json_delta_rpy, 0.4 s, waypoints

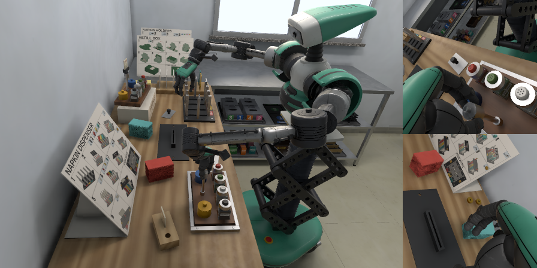R 558 -135 233, 1 0 -100, 76 65 0, 51, tips 15 13 124, 24 80 125, 6 80 125, -10 40 66, -22 39 59. L 502 333 129, 1 -1 -100, 47 88 -1, 18, tips 16 -30 125, 24 -63 125, 5 -63 125, -10 -42 56, -22 -42 51. Base. Camera 612 1064 751, -10 -84 -53, -99 8 7

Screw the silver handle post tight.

{"right": {"position": {"x": -0.2, "y": -0.2, "z": -0.5}, "rotation": {"roll": 0.1, "pitch": 0.0, "yaw": 0.0}, "grip": 0.53, "thumb": {"thumb_x": 0.0, "thumb_y": -0.2, "thumb_z": 0.0}, "index": {"index_x": 0.0, "index_y": 0.1, "index_z": 0.0}, "middle": {"middle_x": 0.0, "middle_y": -0.3, "middle_z": 0.0}, "ring": {"ring_x": -0.1, "ring_y": 0.1, "ring_z": -0.7}, "little": {"little_x": 0.2, "little_y": -0.4, "little_z": -0.4}}, "left": {"position": {"x": 0.0, "y": -1.3, "z": 0.1}, "rotation": {"roll": 0.4, "pitch": 0.5, "yaw": -48.8}, "grip": 0.04, "thumb": {"thumb_x": -1.1, "thumb_y": -14.9, "thumb_z": -5.2}, "index": {"index_x": -1.2, "index_y": 7.2, "index_z": -2.5}, "middle": {"middle_x": 0.0, "middle_y": 7.1, "middle_z": -3.1}, "ring": {"ring_x": -0.2, "ring_y": -0.2, "ring_z": -0.3}, "little": {"little_x": 0.7, "little_y": 0.9, "little_z": 0.7}}}
